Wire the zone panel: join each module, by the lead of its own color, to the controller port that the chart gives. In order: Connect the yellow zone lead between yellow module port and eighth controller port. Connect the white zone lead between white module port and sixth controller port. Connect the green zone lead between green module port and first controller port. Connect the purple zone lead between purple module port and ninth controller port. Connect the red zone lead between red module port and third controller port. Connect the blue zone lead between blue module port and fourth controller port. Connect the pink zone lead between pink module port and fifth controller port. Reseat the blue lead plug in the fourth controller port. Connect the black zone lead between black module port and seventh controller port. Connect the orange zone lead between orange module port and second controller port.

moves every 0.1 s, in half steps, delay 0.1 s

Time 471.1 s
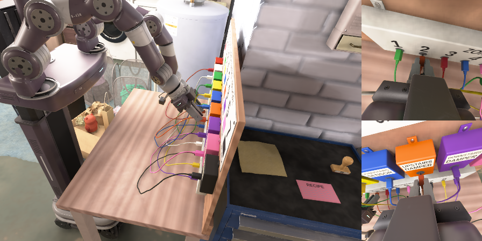C538 R528628419569572489484501401013e448532419 L540671488568572489484500401014e472566497

R536498493 L540498493
R534498493 L538498495
R530498493 L534498495
hold
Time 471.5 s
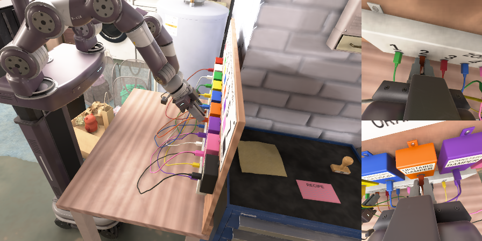C538 R530628419568572490484501401013e450534418 L541671487567573489484500401013e473568496

hold
R516498496 L518498498
R504498498 L506498500
R498498498 L498498500
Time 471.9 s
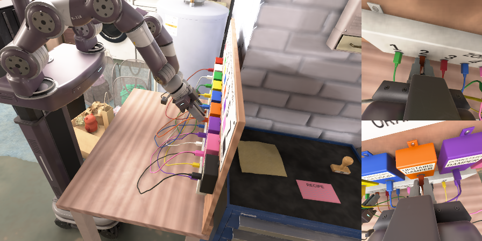C538 R530628419569572489484501401013e448533418 L541671488568572489484500401013e472567496

R494498498 L496498500
L496498500
hold
hold
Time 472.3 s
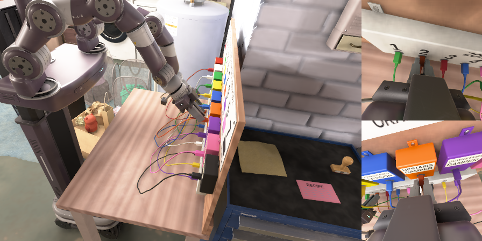C538 R530628419569571489484501401013e448532418 L541671488569572489484500401013e472566496

R496498498498500498517 L496498500500500500517
hold
hold
R496498500
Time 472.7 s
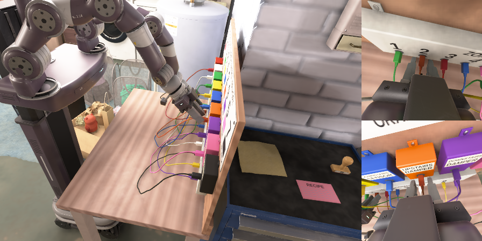C538 R529628419570570489484500401030e448533419 L541671488569572489484500401030e472566496

R490496502 L492490500
R480492502 L480480502500500498500
R462488503 L458466505
R444486507 L434458511
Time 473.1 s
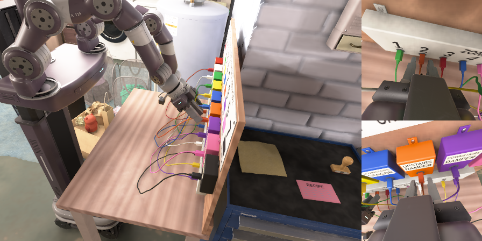C538 R525627420570571489484500401030e445530419 L536667488569571489484500401030e470561497

R428492507502502500500 L418458515
R420500505502504500500 L406470516500498498500
R416508499500504500500 L402478518
R416512495500506502500 L402482518
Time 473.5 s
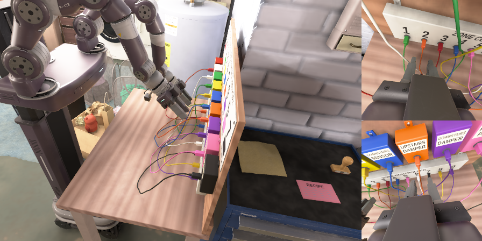C538 R508627420570570487482501402030e438525421 L517660492570570489485500401030e464551499

R418510489500508502500 L404476520500498502500
R418508485500508500500 L410462525500494500500
R416508479500508500500 L420446529500492500500
R416508475500508500500 L435430533500490500500
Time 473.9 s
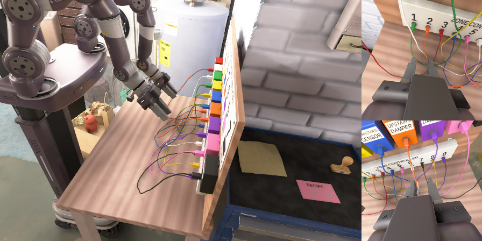C538 R491629417569571484476501403030e432523421 L498652498570571492488500401030e456542502

R422508475498508500500 L449422533500490500500
R428506477498508502500 L461418533500488500500
R440506481500508502500 L470428530500488500500
R456504485500506500500 L478446524502492500500
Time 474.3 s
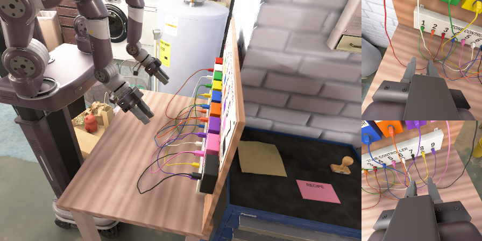C538 R475631412567571479471500404030e428522422 L489635505571571497497500400030e444525506

R474502490 L488466514502496500500
R490500496 L496484506500498500500
hold
hold
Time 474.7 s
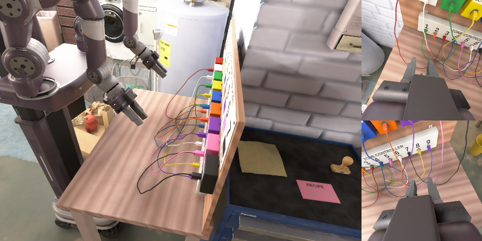C538 R472631411567571478469500405030e427522422 L487631507571571499499500400030e440521506

hold
hold
hold
hold
